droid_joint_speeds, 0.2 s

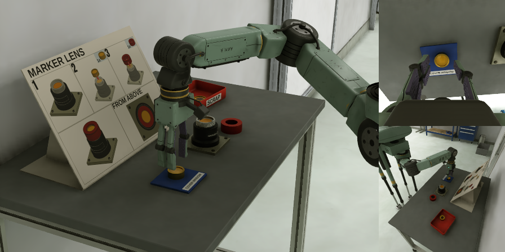R joints 31 109 -81 103 -69 94 -107, 662 191 59, 0 0 -100, 2 -100 0, 54. Torso joints 608. Camera -95 1256 727, 51 -76 -41, -83 -56 0

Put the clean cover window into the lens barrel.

[0.01, -0.08, -0.09, 0.12, -0.10, -0.10, 0.06, 0.55, 0.000]
